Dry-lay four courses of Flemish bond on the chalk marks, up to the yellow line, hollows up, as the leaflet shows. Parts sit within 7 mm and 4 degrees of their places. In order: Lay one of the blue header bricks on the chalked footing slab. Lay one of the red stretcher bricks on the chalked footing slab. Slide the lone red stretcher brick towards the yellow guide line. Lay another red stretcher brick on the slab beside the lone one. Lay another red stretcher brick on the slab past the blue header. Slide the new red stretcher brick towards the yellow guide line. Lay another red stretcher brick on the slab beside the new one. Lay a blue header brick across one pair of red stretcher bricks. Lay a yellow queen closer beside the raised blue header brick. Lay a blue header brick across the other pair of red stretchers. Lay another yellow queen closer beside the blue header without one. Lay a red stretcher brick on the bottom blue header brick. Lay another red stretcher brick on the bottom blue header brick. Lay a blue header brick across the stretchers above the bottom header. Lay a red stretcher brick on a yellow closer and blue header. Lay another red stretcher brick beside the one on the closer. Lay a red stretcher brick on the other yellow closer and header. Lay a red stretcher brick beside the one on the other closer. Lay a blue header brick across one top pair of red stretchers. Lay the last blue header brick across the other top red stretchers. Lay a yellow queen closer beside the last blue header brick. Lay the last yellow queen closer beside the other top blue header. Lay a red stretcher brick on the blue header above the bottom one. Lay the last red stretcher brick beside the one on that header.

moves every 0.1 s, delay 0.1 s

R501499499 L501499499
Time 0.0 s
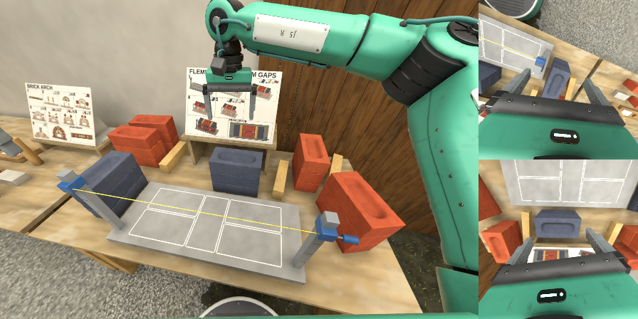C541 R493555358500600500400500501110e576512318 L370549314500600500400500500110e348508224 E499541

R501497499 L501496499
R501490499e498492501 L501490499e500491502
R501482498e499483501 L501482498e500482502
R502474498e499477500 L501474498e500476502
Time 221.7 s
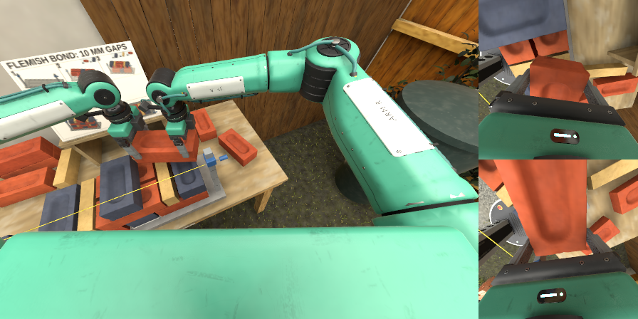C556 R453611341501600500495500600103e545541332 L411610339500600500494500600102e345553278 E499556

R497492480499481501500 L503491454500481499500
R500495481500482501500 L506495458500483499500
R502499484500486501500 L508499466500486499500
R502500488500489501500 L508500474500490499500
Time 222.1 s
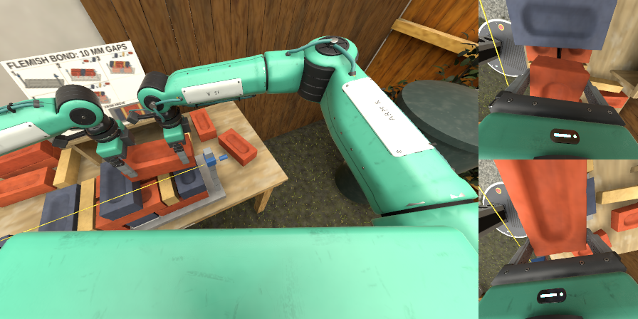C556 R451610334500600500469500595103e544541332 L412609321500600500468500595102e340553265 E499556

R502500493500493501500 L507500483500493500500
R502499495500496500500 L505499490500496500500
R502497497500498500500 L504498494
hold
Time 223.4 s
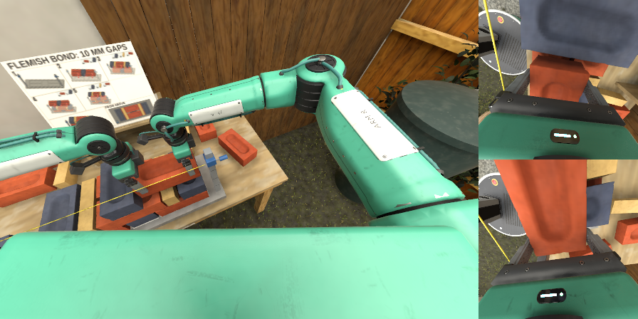C556 R452626331500600500460500592103e543550332 L413625315499600500459499591102e339556262 E499556

R506506481 L506506480
R505504485 L505504485
R503508492500500500510 L503508493501501501510
R501506496501501500503 L501506497501501501503
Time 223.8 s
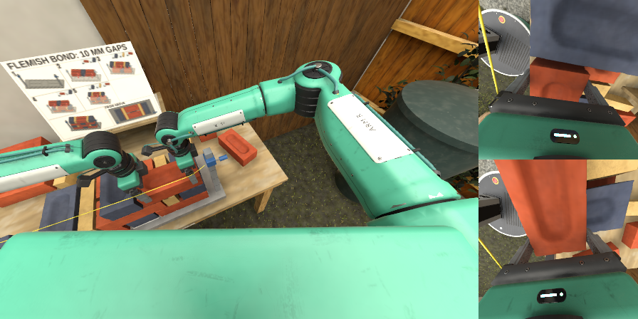C556 R453631326500600499459501591103e543553333 L415630309499600500458500591102e338558261 E499556

L500502497
hold
hold
hold
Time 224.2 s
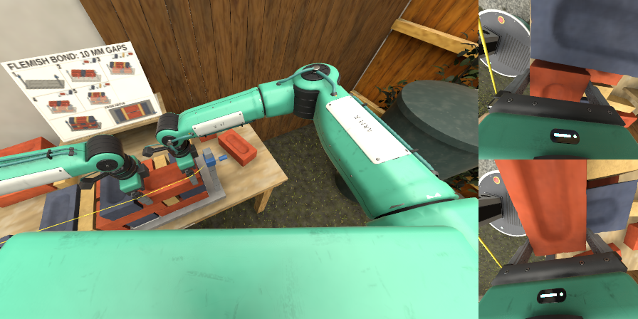C556 R453632326500600498459502591104e543554333 L415632309499600500458499591105e338558262 E499556

hold
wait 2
R501485496 L501482499
R500471498 L499467501
R494470506503503501500 L493467511501502500500
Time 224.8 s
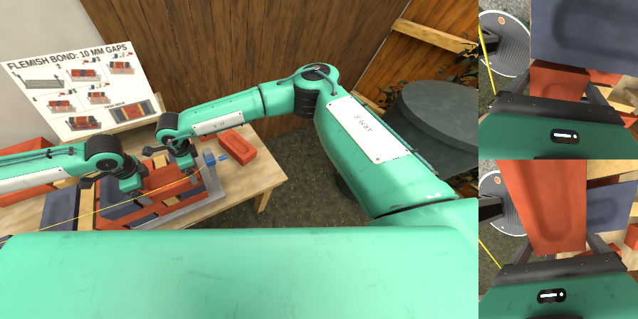C556 R453628325500600498459502591104e543551332 L415628309499600500459499591105e338557260 E499556

R489476516502506500506 L486477524501505501505
R490481527501509499500 L486484539500508501500
R497486535500512499500 L491488550500511500500
R508492538500514500500 L502492556500514500500e513497541
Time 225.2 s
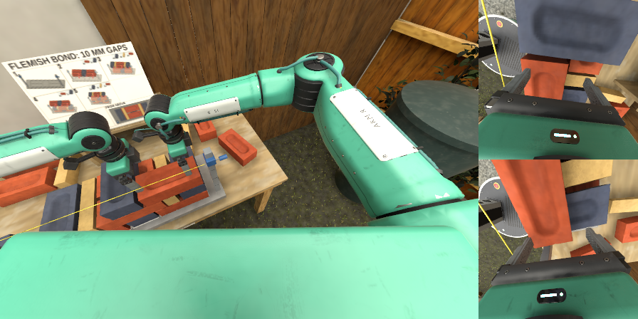C556 R449620333500600500465500594110e541548333 L410620319498600501464499593110e339555263 E499556

R517497536500515500500 L511497555500515501500
R526501532500517500500 L521500553500516501500
R531504526500517500500 L527503549500516500500
R535506521501517500500 L533506545501517500500
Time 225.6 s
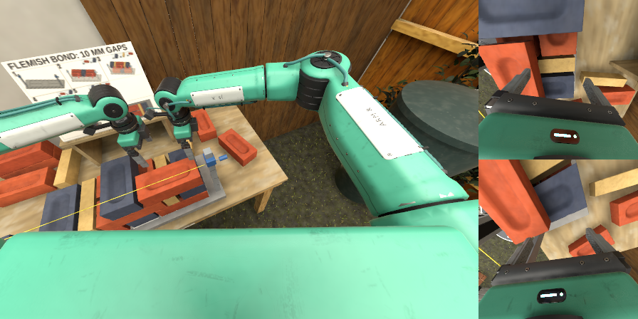C556 R455619347500600499486501599110e546548333 L414618342499600500485500599110e346555281 E499556

R537508517501517500500e529501503 L537509542501518500500
R539510515500518500500e531501502 L540511540501518500500
R539513514500518500500 L542513539501518500500
R537515513500517500500 L543515536501518500500e540508541
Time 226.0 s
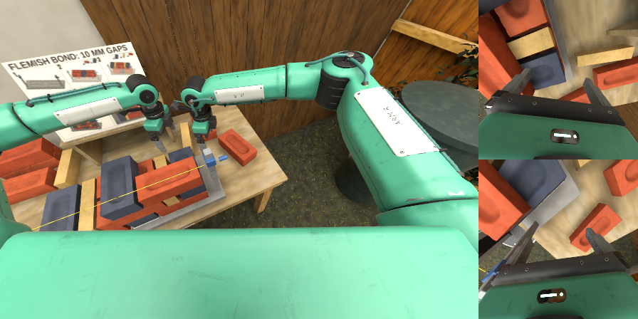C556 R470623355500600500512500599110e559548334 L428622360499600500510500599110e359558301 E499556

R536516513500517500500 L543517535501517500500e542508538
R535518512500517500500 L543519535501517500500e544510535
R534520512500517500500 L542521534501517500500e546513532
R533522512500517500500 L542522533501517500500e551514531
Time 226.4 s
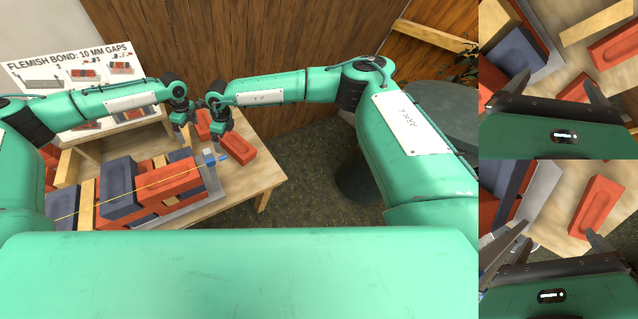C556 R485630360500600499536501593110e571551333 L446629376499600500535501594110e376561316 E499556

R531522512500516500500 L542523532500516500500
R530523513500516500500 L543524531501516500500
R528525513500516500500 L542525531501516500500
R526524513500515500500 L540525529501515500500
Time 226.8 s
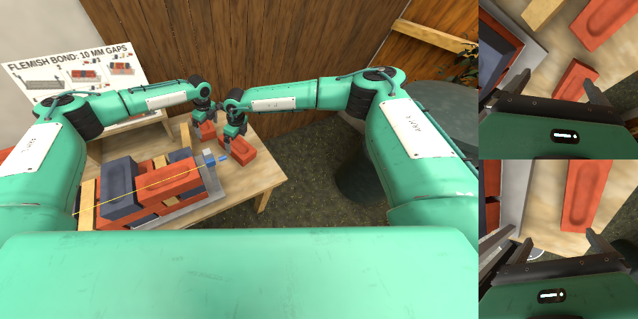C556 R499642366500600499560501580110e581557331 L465640391499600499559501581110e403569328 E499556

R524523511500514500500 L538524527501514500500
R519518510501511500500 L530519520501511500500
R513513507501508500500 L522514514501508500500
R508508504500506500500 L514509509501506500500
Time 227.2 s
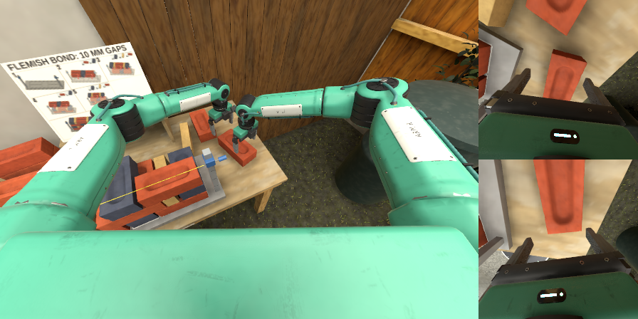C556 R507650370500600499572501569110e584561330 L478649400499600499571501570110e419573331 E499556

R505505502500504500500 L508506505501504500500
L503502502
L501500500
hold
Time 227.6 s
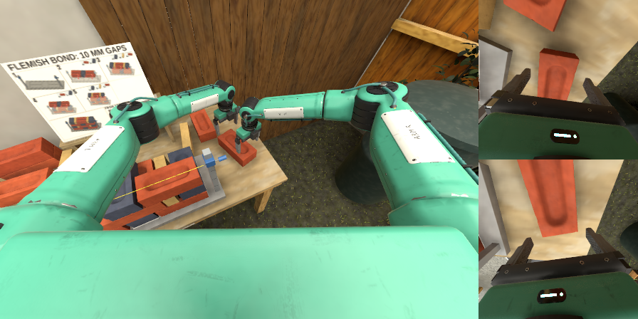C556 R510653372499600499576501564110e586563330 L482652403499600499576501565110e427576332 E499556

hold
hold
R500499499
hold
R499499499 L499499499
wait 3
R500507499 L500506498
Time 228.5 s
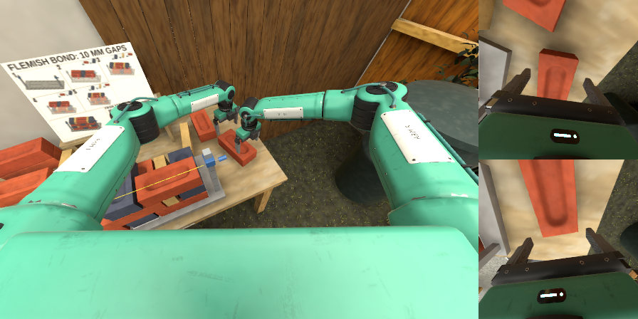C556 R510653372500600499576501565110e585563330 L482652404499600500576501565110e427576332 E499556

R500516499 L499515498
R500527499 L499527498e514514498
R500532500 L499533499e517517496
R500532499 L500532499e519518495
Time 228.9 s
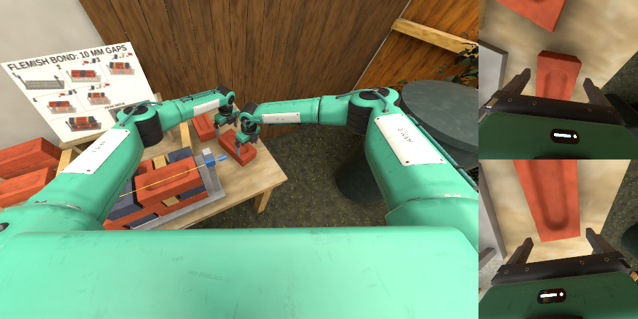C556 R510661372499600499576501565110e584566330 L482660404499600500576501565110e429578331 E499556

R500525499 L500525498
R500518499 L500517498
R500512499 L500511498
L500505499
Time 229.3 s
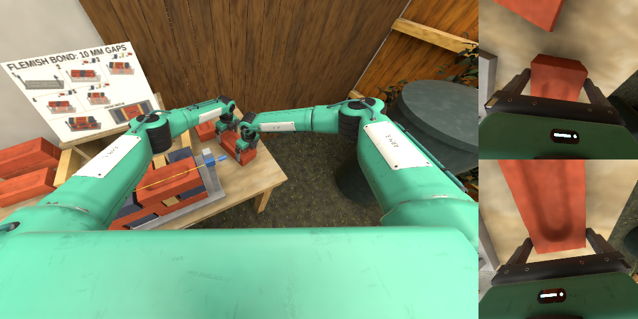C556 R510671372500600499576501565110e581573329 L482670404499600500576501565110e435584330 E499556

hold
R500499499
R500499499500499500460 L500499498500500500460
R500499499500499500460 L499499498500500500460
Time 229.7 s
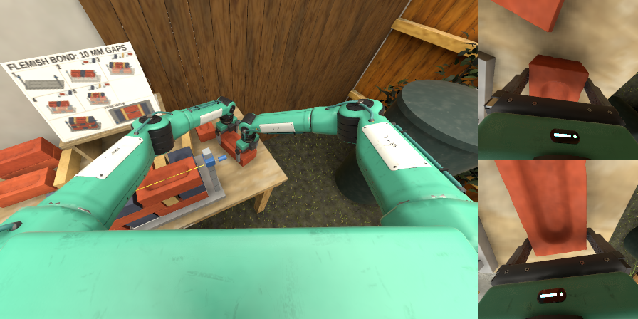C556 R510672372499600499576501565110e581574329 L482671404499600500576501565110e436585329 E499556

R500499499500500500460 L500498498501500499460
R500499499500500500490 L500498498501500499490
R500499499500500500490 L500498498500500499490
R500499499500500500490 L500498498500500499490
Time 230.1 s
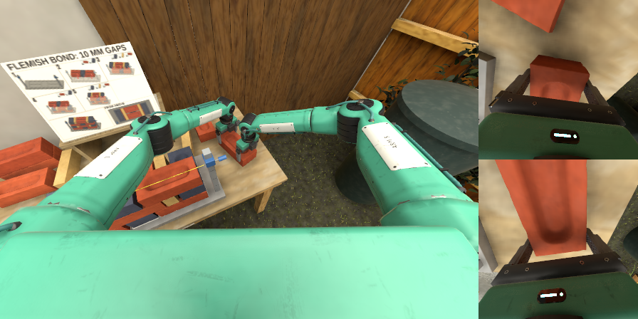C556 R510672372500600499576501565103e581574329 L482671404499600500576501566102e435585329 E499556

hold
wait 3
R500490498 L500490498
R499480498500499500500 L498479497500499500500
R493464498500496500500 L489463495501496500500
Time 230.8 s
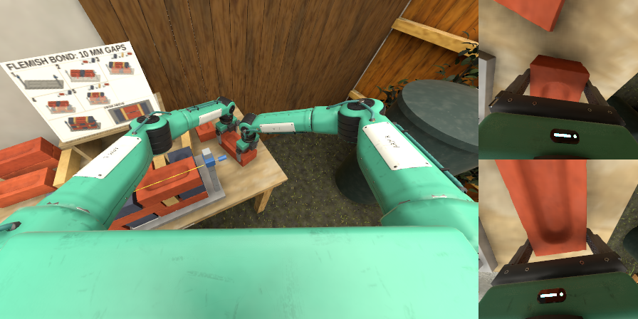C556 R510670371500600499576501565103e582573328 L482669402499600499575501566102e433584329 E499556

R487453497501492500500 L480452490501492500500e460474504
R481446495501489500500e493472506 L471446484501489499500
R478449495500487500500e490475505 L467449482500487499500
R476453497500485501500e486479505 L464453481500485500500
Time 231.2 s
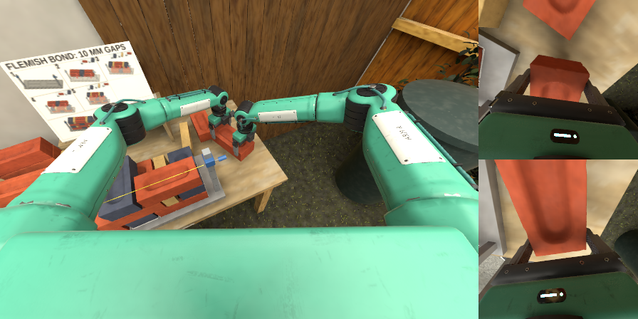C556 R505654371501600499567500574103e581564330 L473653398499600500567500575102e418575330 E499556

R475458497500485501500e484481504 L464457480500485500500
R475459497501484501500 L464458479501484500500
R474459496501484501500 L463458477501484500500
R471460495501483501500 L462459475500483500500
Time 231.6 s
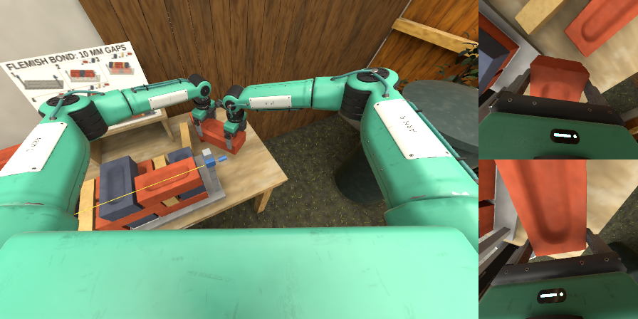C556 R495638370501600499549500587103e576556332 L458638390499600500548500588102e397566326 E499556

R470462494500483501500 L462462473500483500500
R469467493500482501500 L462466470500482500500
R468471490501482501500 L462470467501482500500e460488472
R466475488501482501500 L462473465501482500500e462488470
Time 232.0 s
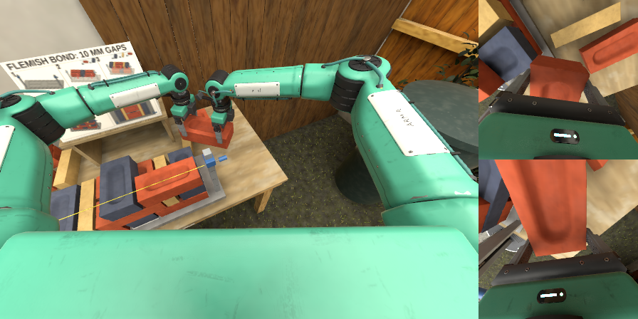C556 R480625368501600499522501597103e564549333 L440624377499600500521500598102e374559313 E499556

R465478487500482501500 L462476463500482500500e463491467
R463481486500481501500 L462479461500481500500e463492463
R462482485500481501500 L463480461501481500500e465492461
R462482484500481501500 L464480460501482500500e468494459
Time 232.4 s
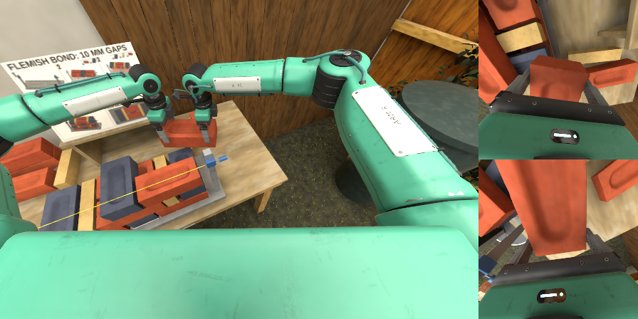C556 R467618364501600499499501600103e555547333 L425618364499600500498500600102e361556302 E499556

R462483483500481501500 L465481459500482499500e470494457
R462484482500482501500 L467482459501482500500e473494455
R465488481500483501500 L471486460501483500500e477497457
R472490483500486501500 L478488466501486500500e482497463
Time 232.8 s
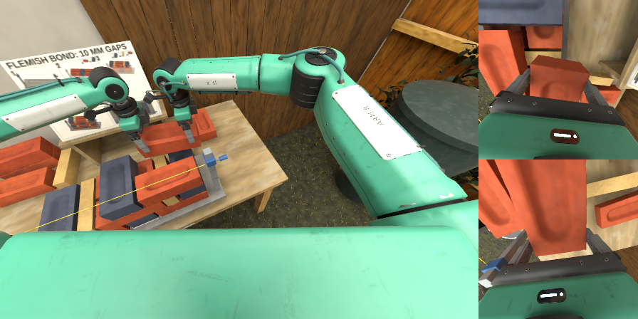C556 R449613358501600500470500595103e538546331 L409612346499600500469500595102e346553279 E499556

R480493485500490501500 L485491473500490500500
R489494489500494501500 L492492483500494500500
R494495493500496500500 L496493489501496500500
R498495496
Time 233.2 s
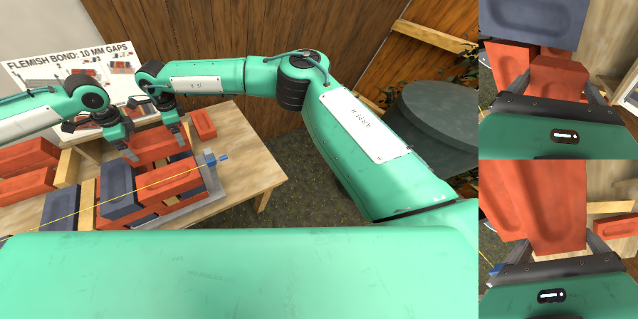C556 R442612354500600500460500592103e533546330 L404611338499600500459500591102e342553271 E499556

hold
hold
hold
R502504497 L501503499
R502514497 L501513499
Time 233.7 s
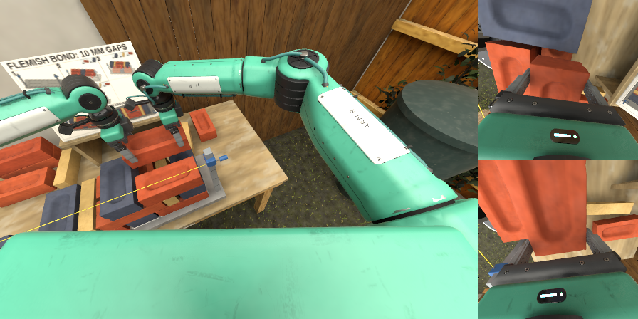C556 R442612354500600500459500591103e532546329 L404611338499600500459500591102e341553270 E499556

R501527497 L501525499500500499500
R501534497 L501532499
R501531494 L501530496
R501523491 L501522492
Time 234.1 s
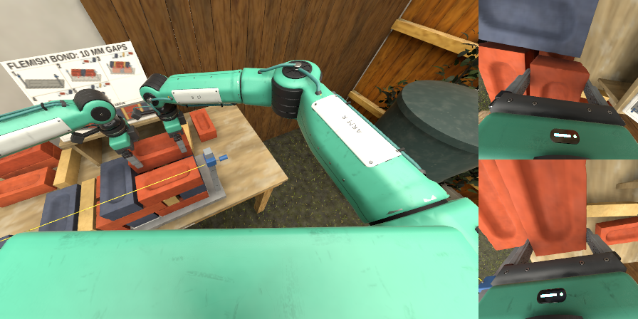C556 R442623354500600500460501592103e531552329 L403622338499600500459500591102e342556270 E499556

R501514491 L501512492
R502511494500500501510 L502510495500500500510
R502506497500500501503 L502505498500500500503
hold
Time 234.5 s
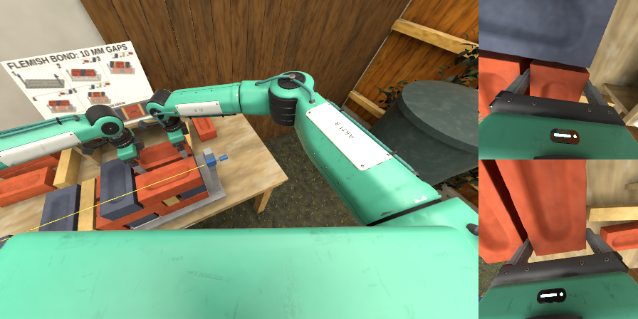C556 R441632352500600500460500592109e530557329 L403631336499600500459500591106e342558270 E499556

hold
hold
hold
hold
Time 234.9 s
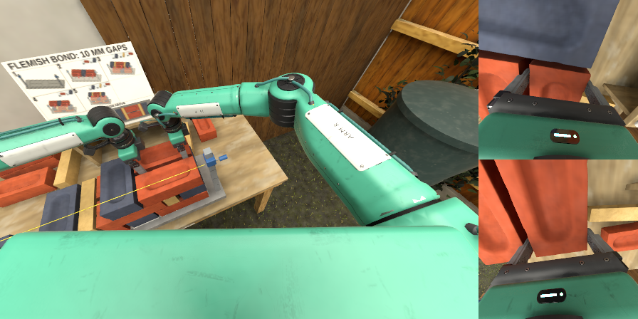C556 R441633352500600499460500592105e530557329 L403632336499600500459500591105e341559270 E499556

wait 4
L502498499
hold
L502498500
hold
hold
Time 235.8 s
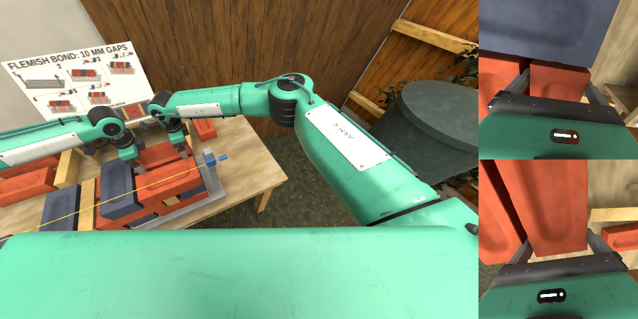C556 R441633352500600499460500592105e530557330 L403632336499600500459500591105e342559271 E499556

R502483498 L501482499e499494499
R503468499500500500500 L502466500500501500500e499490499
R508462501500505500500 L505462508500505500500e503488509
R514469505500511500505 L509470519500511501504e507492520
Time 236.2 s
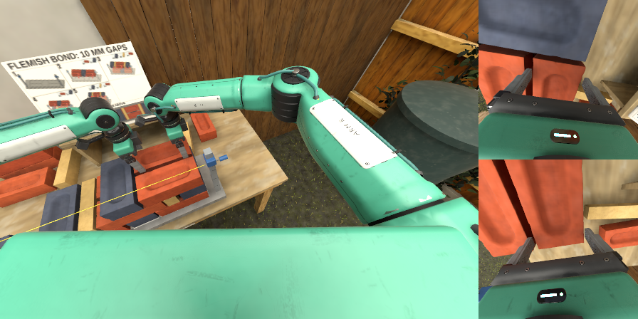C556 R442625352500600499461500592106e531554330 L404623337499600500460500592105e341557270 E499556

R519480509500515500500 L513480530500515501500
R522488512500518500500 L516489535500518500500
R523495511500519500500 L517495536500519500500
R522497510500519500500 L517497535500519500500
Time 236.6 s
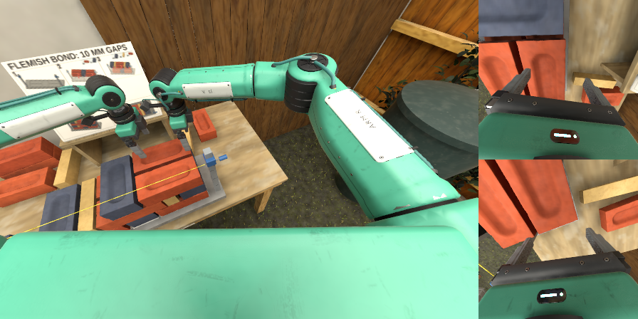C556 R450617356500600500486500599110e540548332 L410616351499600500485500599109e347554284 E499556

R521500508500519500500 L519499536500519500500
R520501509500520500500 L520501536501519500500
R519503509500519500500 L521503536501519500500
R518504509500519500500 L522504536501519500500e527501534
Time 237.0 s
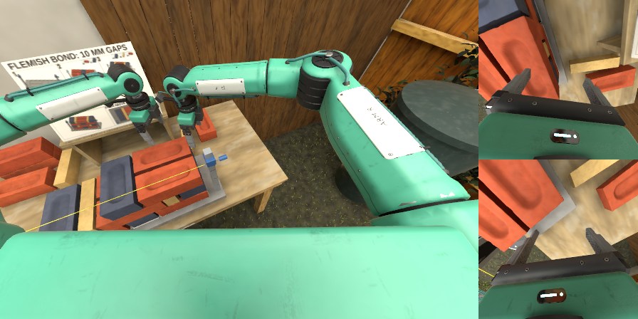C556 R458618360500600500511500599110e545547333 L417617365500600500509501600109e354555295 E499556

R517507508500519500500 L524507534501519500500e528501532
R518510508500520500500 L525510533501520500500
R519515506500519500500 L527515530501519500500
R519519504500519500500 L529519528501519500500
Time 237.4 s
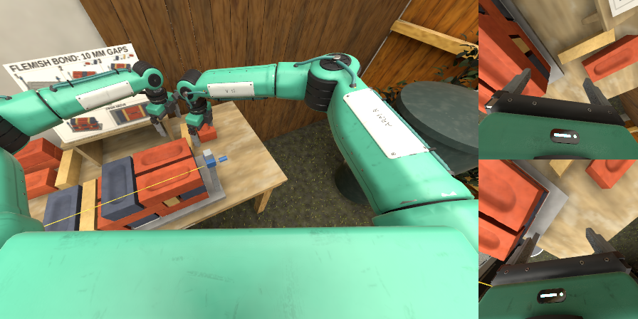C556 R466624364500600500541500591110e552550334 L428623381500600500540500592109e369559310 E499556

R518522503500519500500 L531522526501519501500
R519524502500519500500 L533525525500519501500
R518525502500519500500 L534526524500519500500
R518527502500519500500 L535527523501519500500
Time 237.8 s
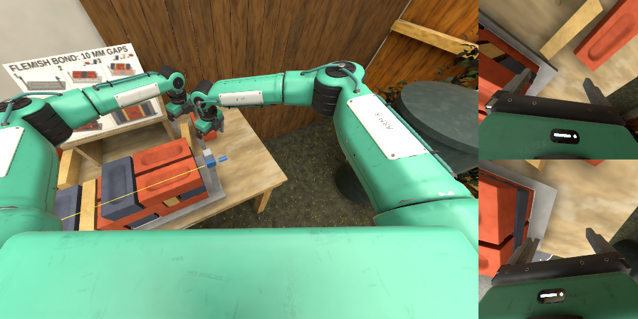C556 R472633365500600500562500579110e556553334 L440632390499600499561501579109e380563318 E499556

R517528503500519500500 L535527522501519500500e542513521
R516527504500518500500e505514500 L536527520501519500500
R515526504500518500500e503513500 L535526520501518500500
R513523505500517500500 L534524518501517500500
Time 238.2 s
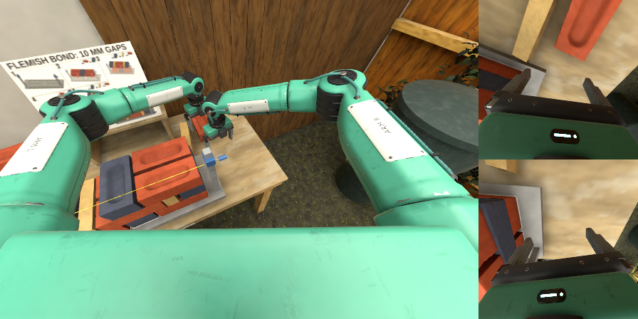C556 R479645367500600500583500556110e561558334 L456643401500600499583501556109e402568328 E499556

R511521503500514500500 L527520514501514500500
R508515503500511500500 L521515510501511500500
R505509502500507500500 L513510505501507500500
R503505501501504500500 L508505503501504500500
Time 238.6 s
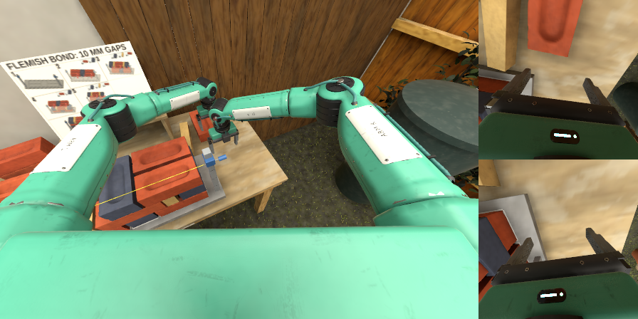C556 R482652368500600499591500542110e562562333 L464650406500600500590501543109e413572330 E499556

R502502500 L504502501
hold
R501499499500500500500
hold
hold
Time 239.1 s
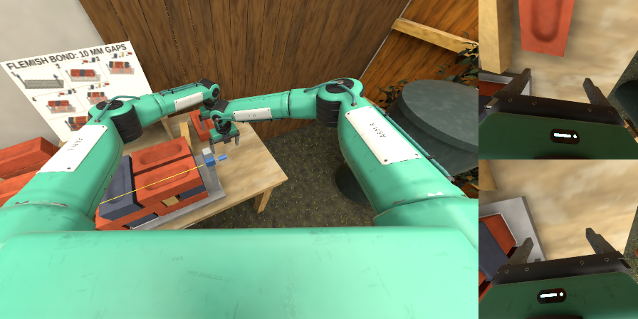C556 R483653369500600500592500540110e562563333 L466651406500600500591500541109e416574331 E499556

hold
hold
L499499499
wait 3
B502502500
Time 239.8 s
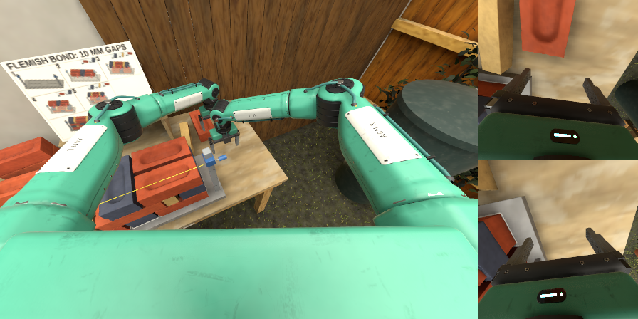C556 R483653369500600500592500540110e562563333 L466651406500600500591500541109e416574331 E499556

B509506500
B519513500
B529520501
R498502501 B538526501
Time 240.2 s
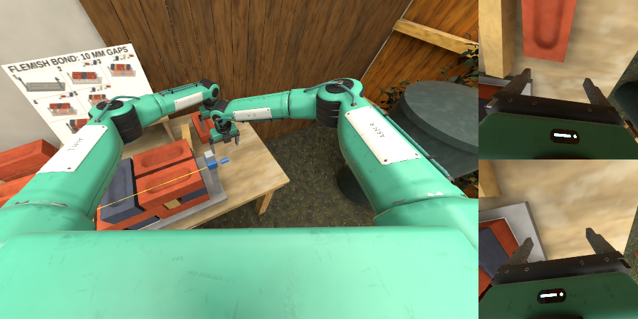C556 R483652370500600500592500540110e562563333 L465651407499600501591500541109e416574331 E499556

L498500500 B544530501
B547533501
B548534501
B547532500
